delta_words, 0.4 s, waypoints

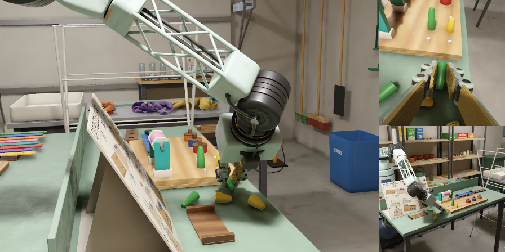R 93 354 1067, -12 68 72, 99 0 17, 21. Base. Camera 396, 0 20 98, 100 2 0

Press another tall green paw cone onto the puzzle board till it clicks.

R left 32 up 93 away 25 tipnear 24 ccw 7 tipright 12 close 21 B500500500
